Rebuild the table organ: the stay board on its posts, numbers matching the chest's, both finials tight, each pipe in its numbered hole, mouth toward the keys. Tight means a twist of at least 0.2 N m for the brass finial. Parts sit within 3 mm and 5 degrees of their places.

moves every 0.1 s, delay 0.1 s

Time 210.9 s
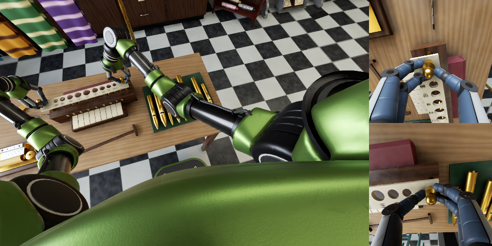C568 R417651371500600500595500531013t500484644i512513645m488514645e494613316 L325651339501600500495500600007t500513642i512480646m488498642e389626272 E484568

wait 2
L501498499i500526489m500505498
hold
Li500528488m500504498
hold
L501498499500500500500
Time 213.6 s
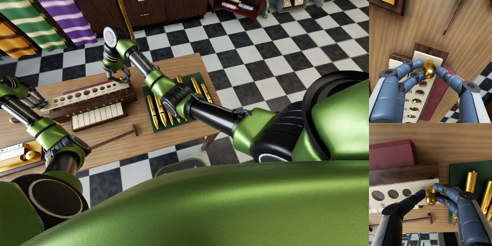C568 R417651371500600500595500531013t500484644i512513645m488514645e494613316 L324651339501600500448500585016t500517643i512478646m488491643e394629272 E484568

Lt500499500i500502499m500497501
Lt500486494i500509496m500509495
Lt500475488i500517492m500518491
Lt500476487i500519491m500521489
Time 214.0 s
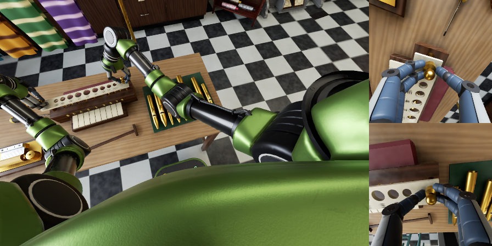C568 R418651371500600500595500531013t500484644i512513645m488514645e494613316 L324651339501600500447501585014t500516643i512483645m488488645e394629272 E484568

Lt500476488i500520492m500522490
hold
hold
Rt500524488m500478489
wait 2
L500497499501506501500
L501497499501513501500
L501497499501518501500
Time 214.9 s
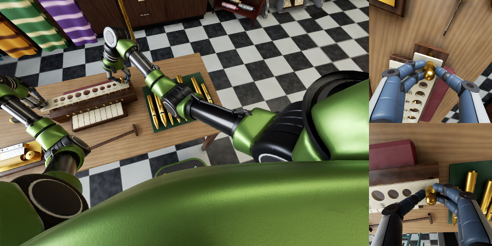C568 R418651371500600500595500531013t500484644i512513645m488514645e494613316 L324651339501600500449501586013t500515643i512483645m488489645e394629272 E484568

L500497499501520500500
L500497499500521500500
L500497499500520500500
L499497499501515501500i500522491m500518491
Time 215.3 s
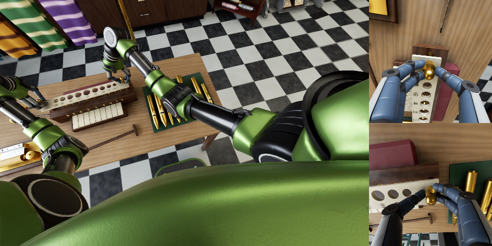C568 R418651371500600500595500531013t500484644i512513645m488514645e494613316 L324651339501600500468501595012t500515643i512482645m488491645e392628272 E484568

hold
Li500524490
hold
hold
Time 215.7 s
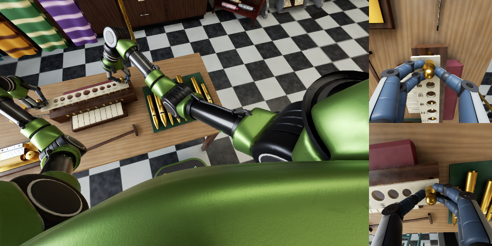C568 R417651371500600500595500531013t500484644i512513645m488514645e494613316 L324651339500600500480500598010t500514643i512481645m488493645e391627272 E484568

L498498499500505500500
L498498499500509500500
L498498499501512500500
L498498499501513501500t500478489i500525490m500514493
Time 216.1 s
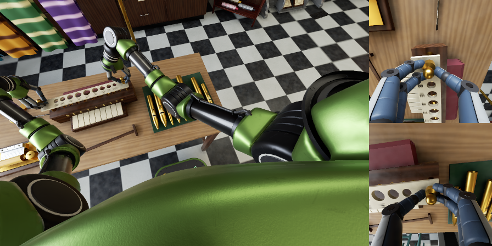C568 R417651371500600500595500531013t500484644i512513645m488514645e494613316 L324651339501600499485501599009t500514643i512481645m488495644e390626272 E484568

L498498499501510501500i500526489m500510495
Lm500506498
L498498498i500529488m500502500
hold
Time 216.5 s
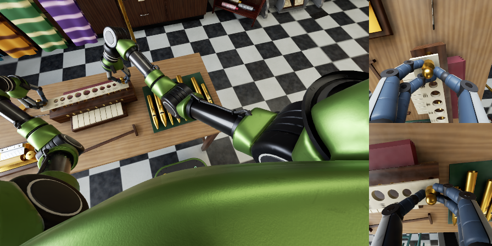C568 R417651371500600500595500531013t500484644i512513645m488514645e494613316 L325651339500600499495501600003t500513642i512480646m488506639e389626272 E484568

hold
L498498498501507500500
L498498498501512500500
L498498498501511501500
L498498498501507501500
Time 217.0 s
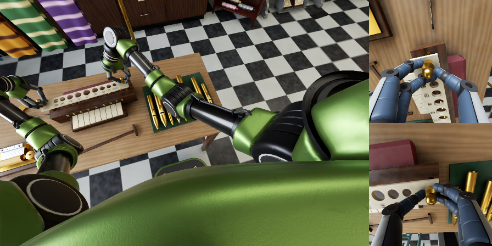C568 R417651371500600500595500531013t500484644i512513645m488514645e494613316 L325651339501600499500501600003t500513642i512480646m488506639e388625272 E484568

Lt500479490i500530487
hold
hold
L500498498t500489495i500516494
Rt500524489i500484493m500477488 L501498498t500500499i500501500
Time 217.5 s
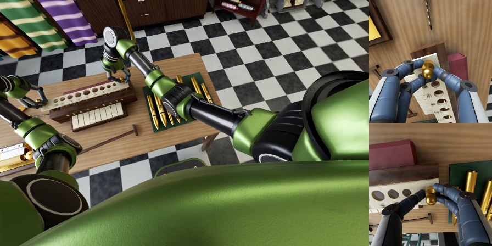C568 R417651371500600500595500531013t500484644i512513645m488514645e494613316 L325651339500600500506500600003t500513643i512480646m488506639e388625272 E484568

Lt500501500i500499500m500498500
L501498498500501500500t500502500i500498500m500497501
Lt500503500i500497500m500495501
L500498499t500506501i500495500m500485504
Lt500507502i500497500m500472507
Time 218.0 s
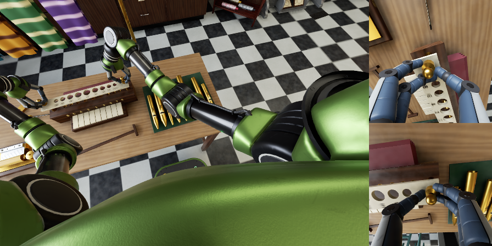C568 R418651371500600500595500531013t500484644i512513645m488514645e494613316 L325651339500600500506500600008t500516643i512477646m488506638e388625272 E484568

L500499499500499500500t500504502i500501500m500468508
L498500497500492500500t500502501i500503500m500464508
L497502496500485500500t500501501i500504500m500465508
L497502498500480500500m500479504
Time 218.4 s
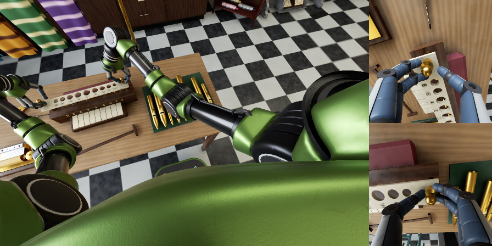C568 R417651371499600500595501531013t500483644i512512645m488514645e494613316 L324650339500600500504500600027t500522645i512475647m488483643e388624272 E484568

L499498499500478501500t500501500m500504501
L501499499500477501500m500510500
R502497499 L501499499501478501500m500513500
L501499499501484501500m500511499
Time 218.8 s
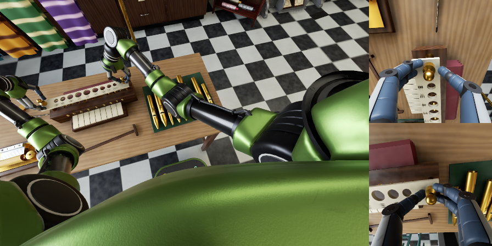C568 R418651371500600500595500531012t500484644i512513645m488514645e494613316 L323651339501600499477501597032t500523645i512478647m488471647e391627272 E484568

Lm500508499
Lm500506499
L501499500500499500500
Lm500499500
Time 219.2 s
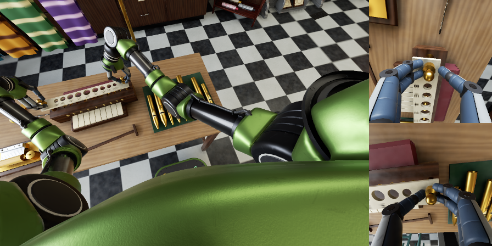C568 R418651371500600500595500531012t500484644i512513645m488514645e495613316 L323651339500600500467500594028t500523645i512478647m488480646e392628272 E484568

Lt500496500i500504500m500500501
L502499499i500505500m500500501
Lt500496500i500505500m500501500
Lt500496500i500505500m500500499
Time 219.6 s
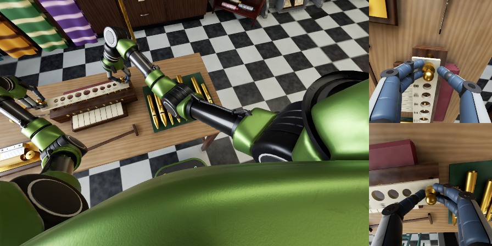C568 R418651371500600500595500531012t500484644i512513645m488514645e495613316 L323651339500600500467500594024t500521645i512480647m488480647e392627272 E484568

Lt500496500i500505500
Lt500501500i500501500m500501500
Lt500490496i500509497m500509498
Lt500479490i500517493m500518494
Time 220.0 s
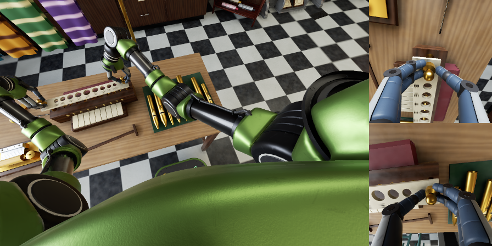C568 R418651371500600500595500531012t500484644i512513645m488514645e494613316 L323651339500600500467500594020t500518645i512483647m488481646e392627272 E484568

Lt500473485i500523489m500522490
Li500522490m500521491
Lt500474486i500522490m500521491
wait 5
L501497499
hold
hold
Rt500523490i500484492m500476487 L501497499501508500500
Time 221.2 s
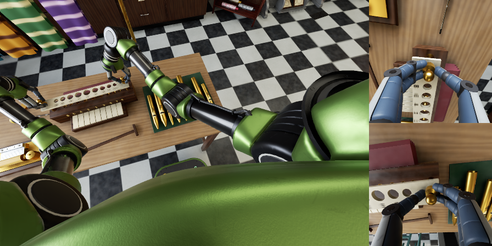C568 R418651371500600500595500531012t500484644i512513645m488514645e495613316 L323651339501600499466501594014t500515644i512485646m488484645e392627272 E484568

L500497499501515500500
L500497499501521500500
L500497500501523501500
L500497500501524501500
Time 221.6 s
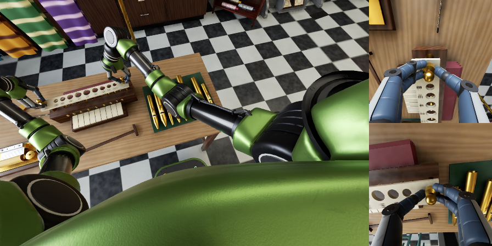C568 R418651371500600500595500531013t500483644i512512645m488514645e495613316 L323651339501600500481501598014t500515644i512485645m488483646e391626272 E484568

L501497500501522500500t500475487i500519492m500522491
L501497500500516500500
hold
hold
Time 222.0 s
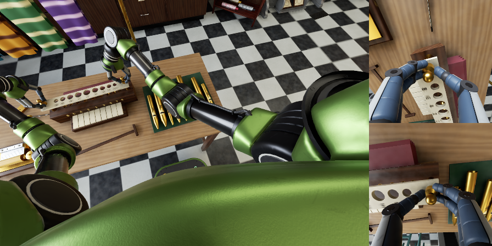C568 R418651371500600500595501531013t500483644i512512645m488514645e495613316 L323651339501600500503500600013t500514643i512486646m488483646e388624272 E484568

hold
hold
L500497499501507501500t500477488
L500497500501513501500
L500497500501518500500
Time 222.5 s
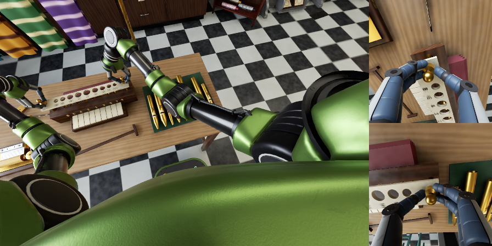C568 R418651371500600500595501531013t500483644i512512645m488514645e495613316 L323651339501600500506500600013t500514644i512486646m488483646e387624272 E484568

L500497500500518500500
L499497500500514500500
hold
hold
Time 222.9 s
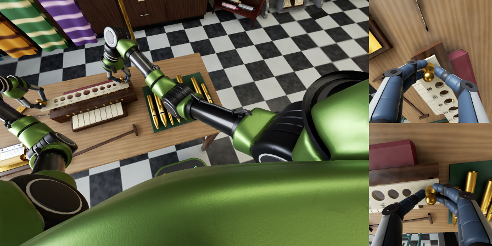C568 R418651371499600500595501531013t500483644i512512645m488514645e494613316 L323651339501600499525501597013t500515644i512486646m488484646e385621273 E484568

L499497500
hold
Lt500478489i500519492m500520491
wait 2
R501499499500500500500
hold
